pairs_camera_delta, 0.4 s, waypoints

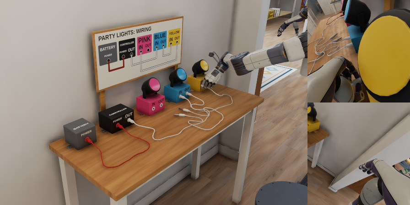R 844 -417 1854, -1 90 43, -74 -29 60, 96, tips 15 -12 123, 21 106 124, 4 106 125, -13 107 122, -28 104 102. L 312 -88 1815, -27 73 63, 65 -35 68, 3, tips 15 -34 106, 18 -58 108, 6 -45 63, -10 -43 56, -22 -42 51. Base. Camera 1519, 1 -90 -43

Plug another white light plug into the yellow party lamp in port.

R: position x=+0 y=+0 z=+0 | L: position x=+0 y=-2 z=+0 rotation rx=+0.1 ry=-0.1 rz=+0.0 grip=+18 thumb thumb_x=+1 thumb_y=+12 thumb_z=+0 index index_x=-1 index_y=-13 index_z=-1 middle middle_x=+0 middle_y=+1 middle_z=+6 ring ring_x=+0 ring_y=+3 ring_z=+4 little little_x=+1 little_y=+3 little_z=+4 | base forward=+0 left=+0 turn_left=+0.0
